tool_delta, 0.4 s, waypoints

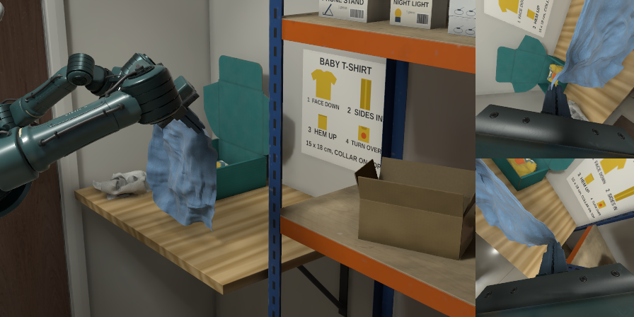R -97 443 1581, 55 71 44, 76 -65 9, 2. L -240 445 1761, 63 58 51, -39 81 -44, 2. Base. Camera 754, 0 31 95, 100 1 0

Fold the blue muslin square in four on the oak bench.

R496502500500500500498 L496500500500500500498
